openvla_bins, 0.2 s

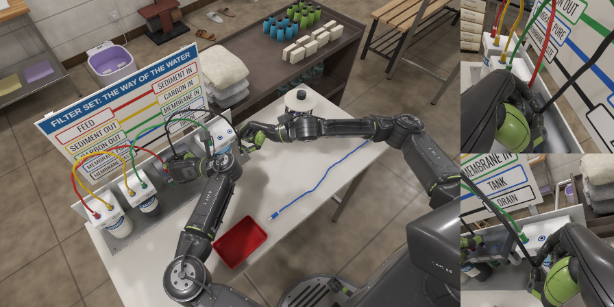R 26 -21 927, -72 65 24, -47 -71 53, 0, tips 17 35 108, 19 50 109, 7 45 62, -10 43 56, -22 42 51. L -177 9 911, -39 -33 86, 86 -46 22, 0, tips 17 -35 107, 19 -50 108, 7 -45 62, -11 -44 56, -22 -42 51. Base. Camera 947, -7 -57 -82

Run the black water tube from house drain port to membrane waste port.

128 128 128 128 128 128 1 128 128 128 128 128 128 128 128 128 128 128 128 128 128 128 128 128 128 128 128 128 1 128 128 128 128 128 128 128 128 128 128 128 128 128 128 128 128 128 128
